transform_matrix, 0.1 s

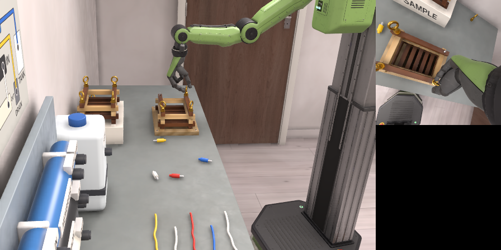R 604 -172 123, -55 22 -81, 73 -34 -59, 17, tips 16 30 126, 21 61 126, 3 63 127, -10 40 66. Base. Camera 1123 1484 784, -28 -86 -43, -96 29 5
matrix: 0.409 0.729 -0.549 0.604 0.912 -0.343 0.224 -0.172 -0.025 -0.592 -0.805 0.123; gripper: 0.017; thumb: 0.016 0.030 0.126; index: 0.021 0.061 0.126; middle: 0.003 0.063 0.127; ring: -0.010 0.040 0.066
base: 0.000 0.000 0.000

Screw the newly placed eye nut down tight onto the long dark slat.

matrix: 0.407 0.730 -0.550 0.605 0.913 -0.341 0.223 -0.172 -0.025 -0.593 -0.805 0.123; gripper: 0.027; thumb: 0.015 0.027 0.125; index: 0.023 0.067 0.125; middle: 0.006 0.068 0.125
